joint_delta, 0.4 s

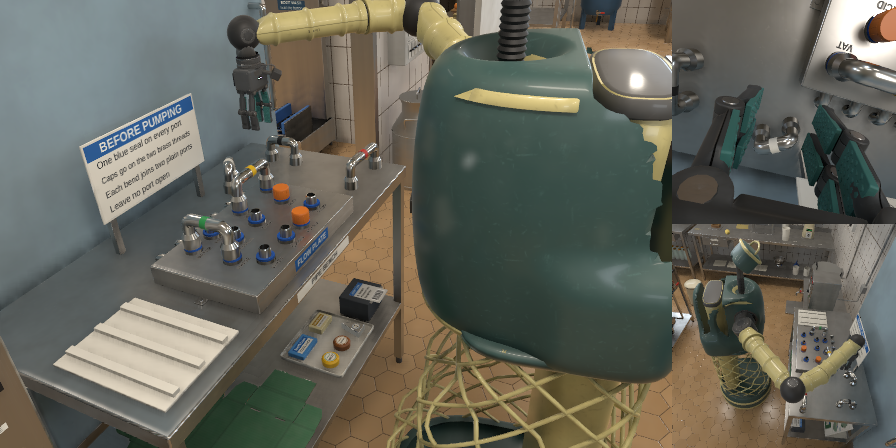R joints 113 66 72 104 100 91 48, 702 -423 211, -1 0 -100, 19 98 0, 50. Torso joints 629. Base. Camera 51 925 750, 27 -81 -51, -96 -28 -6

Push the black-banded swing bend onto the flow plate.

R496543503426478519392500 B500500500
